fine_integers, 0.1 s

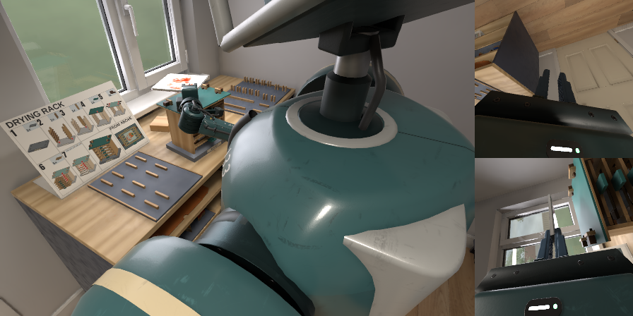R 573 -401 305, 62 -78 0, 0 0 -100, 7. L 403 400 229, 43 0 -91, 45 87 21, 18. Base. Camera -5 244 654, 42 -68 -60, -86 -52 -2
57278,-40056,30509,-6358,18332,-18310,660,40343,40018,22931,6983,26213,1540,1812,0,0,0

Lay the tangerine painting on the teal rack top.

56935,-41559,28097,-4530,19647,-19645,0,40334,40029,22934,6984,26209,1536,1812,-2,-17,1
